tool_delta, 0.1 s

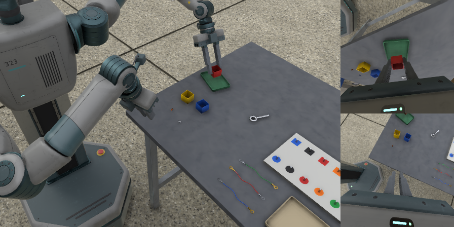R -66 716 685, 23 91 34, 83 0 -56, 14. L 202 856 1088, 23 86 -46, 89 0 45, 39. Camera 915, 0 72 69, 100 -1 0

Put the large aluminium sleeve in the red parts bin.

R500500500500500500500 L501500503499500500490
